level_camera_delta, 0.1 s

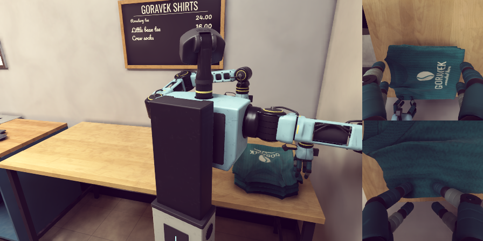R 522 577 877, 0 100 0, 32 0 95, 30, tips 19 -23 131, 19 23 131, -19 23 131, -19 -23 131. L 282 377 1045, 0 100 -1, 31 0 95, 112, tips 19 66 132, 19 -66 131, -19 -66 131, -19 66 131. Base. Camera 668, -1 34 94, 100 3 0

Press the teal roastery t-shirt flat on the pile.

R500498500500500500499i500500500m500500500r500500500 Lt500500500i500500500m500500500r500500500 B500500500
